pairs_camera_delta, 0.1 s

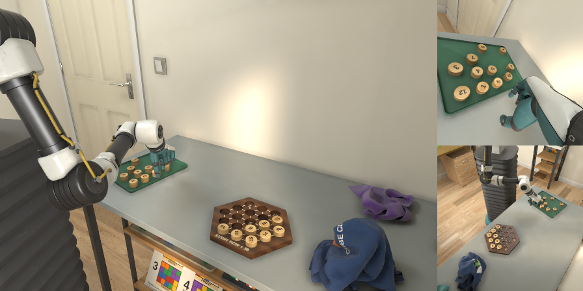R -216 94 1077, 1 92 40, 11 -40 91, 29, tips 15 17 125, 16 77 126, 6 43 74, -10 40 66, -21 39 59. Base. Camera 1359, -1 -92 -40

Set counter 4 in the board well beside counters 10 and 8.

position x=-54 y=-7 z=+34 rotation rx=-0.1 ry=-11.9 rz=-5.1 thumb thumb_x=-1 thumb_y=+0 thumb_z=+0 index index_x=+0 index_y=+0 index_z=+0 middle middle_x=+0 middle_y=+0 middle_z=+0 ring ring_x=+0 ring_y=+0 ring_z=+0 little little_x=+0 little_y=+1 little_z=+0 | base forward=+0 left=+0 turn_left=+0.0
